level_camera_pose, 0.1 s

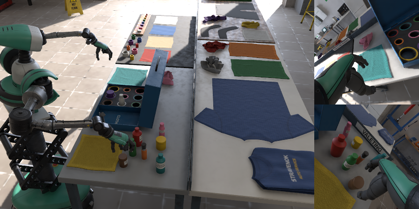R -180 1088 1122, 0 100 0, 99 0 13, 72, tips 15 3 125, 24 90 125, 6 90 125, -10 40 66, -22 39 59. L -389 1008 1990, 1 100 0, -99 1 -11, 66, tips 15 -6 125, 23 -88 126, 6 -87 126, -10 -40 66, -22 -39 59. Base. Camera 2002, 0 58 81, 100 0 0
R455772531500600500599500513072t500500500i500500500m500500500r500500500l500500500 L403752747501600500401501489066t500500500i500500500m500500500r500500500l500500500 B500500500

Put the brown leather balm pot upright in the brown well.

R455773531500600500599500513070t500501500i500498500m500498500 L403752747501600500401501489067
